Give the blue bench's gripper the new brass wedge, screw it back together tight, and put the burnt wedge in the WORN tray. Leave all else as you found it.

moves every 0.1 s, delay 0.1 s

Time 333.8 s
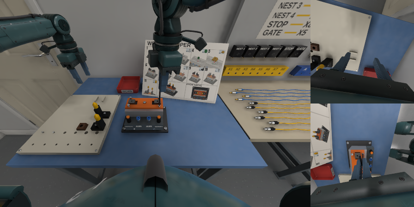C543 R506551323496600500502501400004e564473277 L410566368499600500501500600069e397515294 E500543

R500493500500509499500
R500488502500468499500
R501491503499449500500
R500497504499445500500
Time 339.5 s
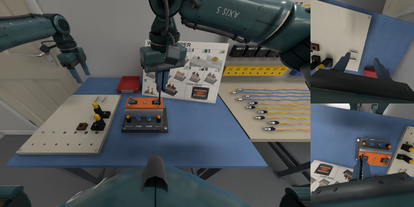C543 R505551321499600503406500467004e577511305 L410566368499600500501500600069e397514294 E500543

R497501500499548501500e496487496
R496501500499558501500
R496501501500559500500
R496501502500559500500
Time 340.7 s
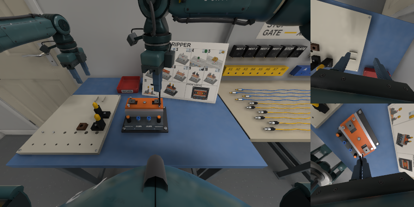C543 R503552324502600498555500583004e571495298 L410566368499600500501500600069e397514294 E500543

R503501502500559500500
R504501501500559500500
R504500501500559500500e499484487
R504501500500559500500
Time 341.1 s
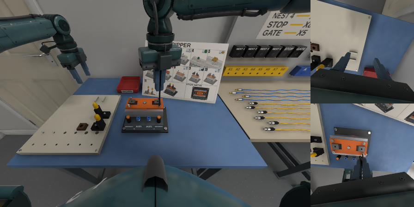C543 R504552325500600497600500510004e571489293 L410566368499600500501500600069e397515294 E500543

R503501499500559500500
R503500498499560500500
R503501497499560500500
R502501497500560500500e491480480
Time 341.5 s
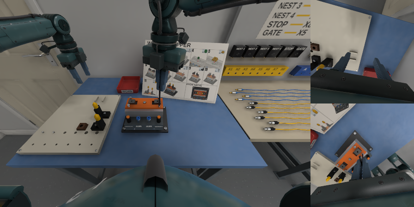C543 R505552324497600497570500429004e570482287 L410566368499600500501500600069e397514294 E500543

R501501497500556500500
R500500498500535500500
R500500499500513500500
hold
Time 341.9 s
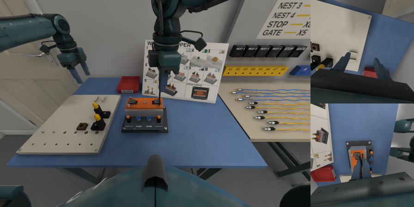C543 R506552323497600499515500401004e567477282 L410566368499600500501500600069e397514294 E500543

hold
hold
R500500500500496500500
R500498501500493500500
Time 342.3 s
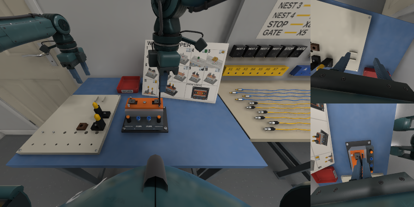C543 R506552323497600500514500401004e567477282 L410566368499600500501500600069e397514294 E500543

R500494501500494500500
R500490500500494500500
R500491501500481500500
R499496502500465500500
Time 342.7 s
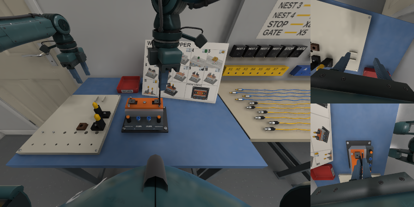C543 R506549323497600499527500404004e569478283 L410566368499600501501499600069e397514294 E500543

R498500503500454500500
R498500503500448500500
R497500502500446500500
R497500501500449500500e501512512
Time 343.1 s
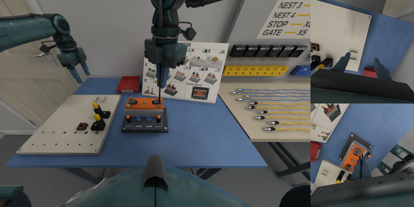C543 R505548324498600497583500444004e571485290 L410566368499600501501500600069e397514294 E500543

R498500501501468500500
hold
hold
R500501500499500500500
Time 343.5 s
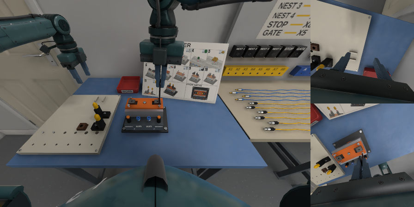C543 R504549325499600497598500480004e571487291 L410566368499600501501499600069e397515294 E500543

hold
R500500500500500500500
R500500500
R501503500501501500500
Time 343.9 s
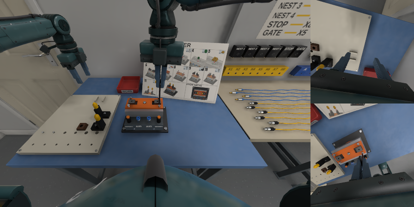C543 R504549325499600497598500480004e571487291 L410566368499600500501500600069e397515294 E500543

R501507500501502500500
R501508500500503500500
R500508500500507500500
R501504499500523500500
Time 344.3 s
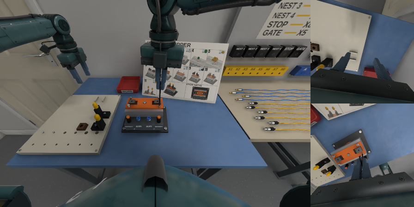C543 R505551325499600497597500476004e572488292 L410566368499600500501500600069e397515294 E500543

R502501499500539500500
R503501499500546500500
R503501498500548500500
R502501498500549500500e493484484
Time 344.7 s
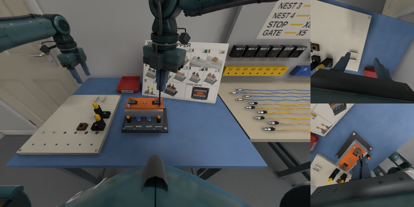C543 R506552324498600498570500429004e571483287 L410566368499600501501500600069e397515294 E500543

R502501498500546500500
R501501498500530500500
hold
hold
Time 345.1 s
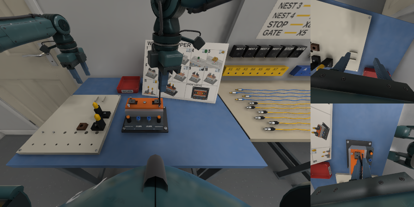C543 R506552323497600499526500403004e568479283 L410566368499600500501500600069e397514294 E500543

hold
R500500500501497500500
R500499501501492500500
R501494501500493500500
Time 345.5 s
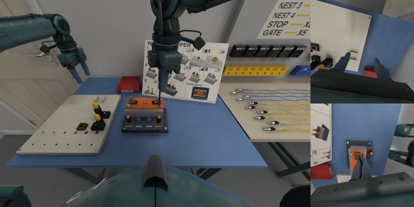C543 R506552323498600499529500404004e569479284 L410566368499600500501500600069e397514294 E500543

R500489501500493500500
R497489503501475500500
R493494505500454500500
R488497507500444499500
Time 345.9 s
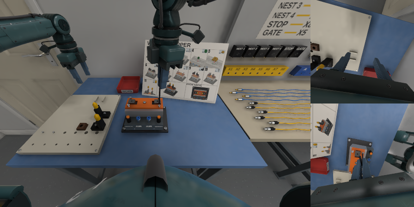C543 R505548324498600499556500417004e569482287 L410566368499600501501499600069e397514294 E500543

R484498507500442499500e489516518
R480497507500442500500e484515517
R478497508500442500500e481516516
R476497507501442500500
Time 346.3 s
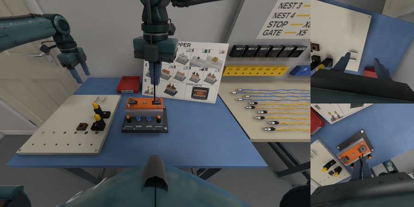C543 R498547328500600497599500489004e563489295 L410566368499600501501499600069e397515294 E500543

R475497506500442500500
R477497506500442500500
R478498505500442500500
R480498504501442500500
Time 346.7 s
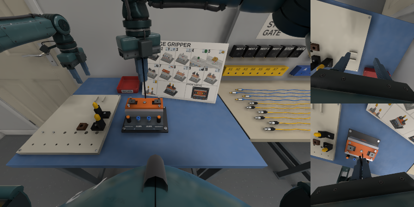C543 R487545330502600498572500569004e553496300 L410566368499600500501500600069e397514294 E500543

R481498503501442500500e481509504
R483498502500441500500e483508502
R485499501500441500500e486509503
R488500502500442500500e489509503
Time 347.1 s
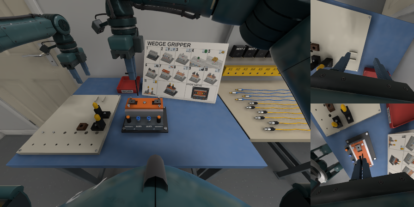C543 R479545332503600500492500600004e545501302 L410566368499600500501500600069e397514294 E500543

R490500502500442500500
R492501501500442500500
R494501501500442500500
R496502501500442500500
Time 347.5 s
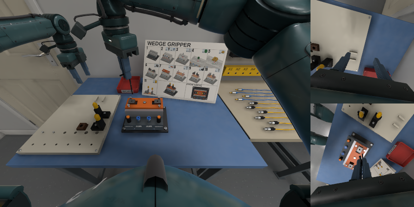C543 R475545332502600502419500558004e542505303 L410566368499600500501500600069e397514294 E500543

R498503501501442500500
R500504501501442499500
R502504501500446499500
R502503500500466500500
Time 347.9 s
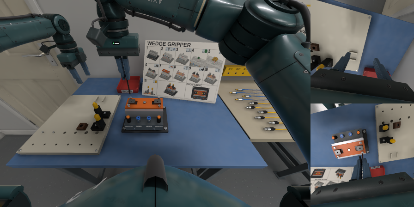C543 R475546333500600503403500476004e543509305 L410566368499600501501500600069e397514294 E500543

R501501500500488500500
hold
hold
R500504501500493500500
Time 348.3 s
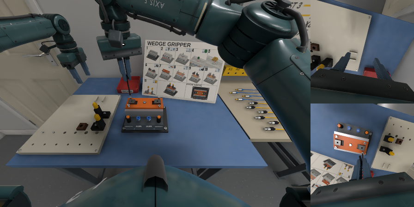C543 R475547333499600503410500457004e544509305 L410566368499600500501500600069e397514294 E500543

R500507501500488500500
R500507500499490500500
R500505500500495500500
R500506500500500500500
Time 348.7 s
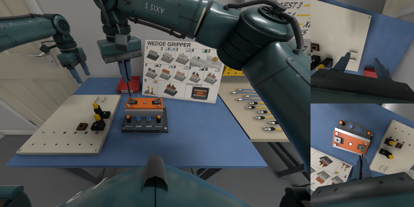C543 R475549333499600502416500445004e544511306 L410566368499600500501500600069e397514294 E500543

R500507500500507500500
R498504499500527500500e499496498
R497501499500548500500e496492496
R496501499499558500500
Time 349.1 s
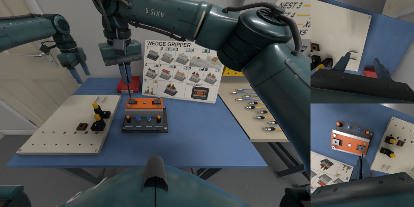C543 R475551333499600503405500470004e544510306 L410566368499600501501499600069e397515294 E500543

R496501500499559501500
R496501501500559501500
R496501501500559500500
R497501502500560500500
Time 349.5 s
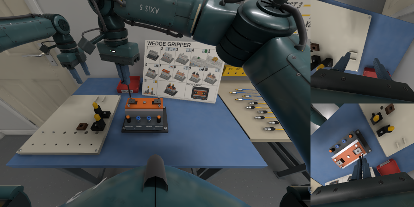C543 R473551333502600502417500555004e540507304 L410566368499600500501500600069e397514294 E500543

R498501503500560501500e496492495
R499501503500559501500
R499502504500559500500
R500502504500559500500
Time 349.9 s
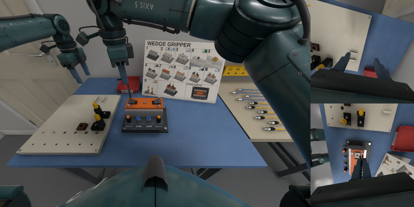C543 R472551334502600500491500600004e538505302 L410566368499600501501499600069e397514294 E500543

R501502504500559500500
R502502503500559500500
R502502503500559500500
R503502502500559500500
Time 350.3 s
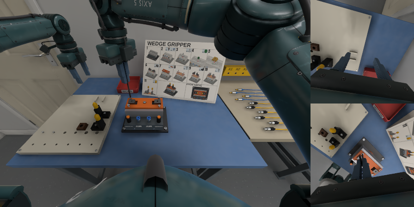C543 R473551336502600498572500570004e538503301 L410566368499600501501499600069e397514294 E500543

R503501502500560500500e503490495
R504501501500560500500
R504501500500559500500
R504501499500559500500
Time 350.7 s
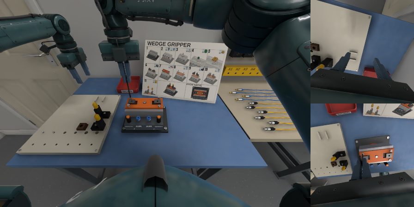C543 R474551336499600497599500487004e540498299 L410566368499600501501499600069e397515294 E500543

R503501498500559500500
R502501498500559500500
R502502497499559500500
R501502497499559500500e497485488
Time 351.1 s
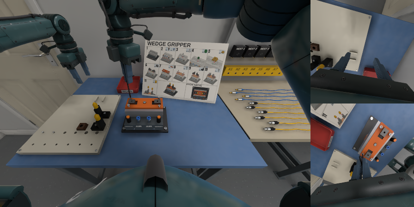C543 R476551336498600499553501415004e541493296 L410566368499600501501500600069e397515294 E500543

R500502496499557500500
R499502497500548500500
R499502498500537500500
R499502498499532500500e491491488
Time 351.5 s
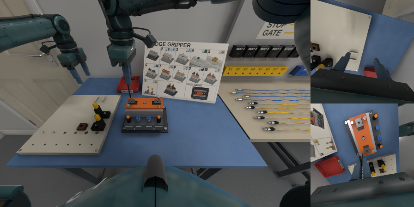C543 R476551334498600501478500402004e539488291 L410566368499600501501499600069e397515294 E500543

R499500498500520500500e483486480
R499494500500488500500
R500490502500458499500e502502503
R501492504500446500500e506508510
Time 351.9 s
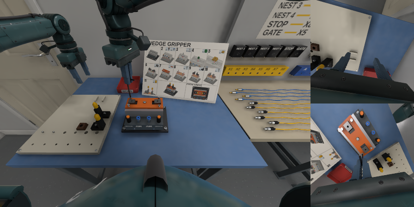C543 R476549334498600500474500403004e536485288 L410566368499600500501500600069e397514294 E500543

R500497504500445500500e506511512
R499499503500445500500
R498500503501445500500
R498500503501444500500
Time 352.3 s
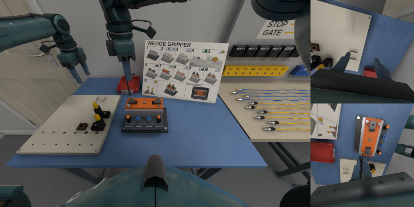C543 R476548335498600498554500416004e538490293 L410566368499600501501499600069e397514294 E500543

R497500502500444500500
R497500502500445500500
R497501500501445499500
R496500499501445500500
